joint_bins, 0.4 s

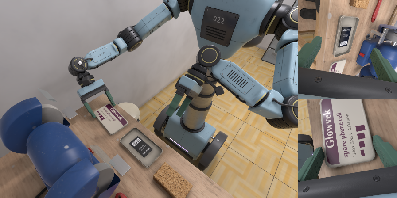R joints 55 22 -29 43 -99 86 -83, 597 -201 896, 7 71 -70, 99 -10 -1, 88. L joints 57 26 -64 121 -157 102 160, 482 86 1012, 70 1 -71, 71 -1 70, 89. Torso joints 312. Camera 801 252 1448, -51 -46 -73, -68 74 1

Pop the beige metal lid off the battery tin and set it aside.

128 128 128 128 128 128 128 235 128 128 128 128 128 128 128 206 128
